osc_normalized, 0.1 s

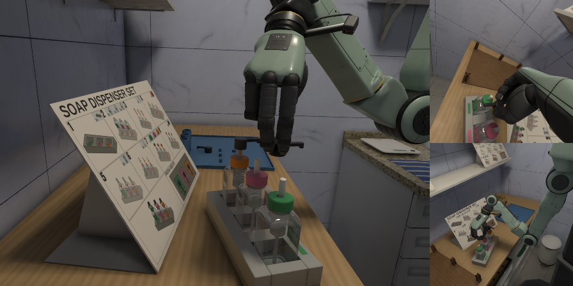R 375 308 219, 0 -1 -100, 0 100 -1, 17, tips 20 38 149, 30 74 150, 8 74 150, -13 51 70. Base. Camera 295 766 341, 36 -89 -28, -92 -39 4

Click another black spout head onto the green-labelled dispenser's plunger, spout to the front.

[-0.007, 0.029, -0.053, 0.000, 0.000, 0.000, 0.96, 0.000, 0.000, 0.000, 0.000, 0.000, 0.000, 0.000, 0.000, 0.000, 0.000, 0.000, 0.000, 0.000, 0.000, 0.000]
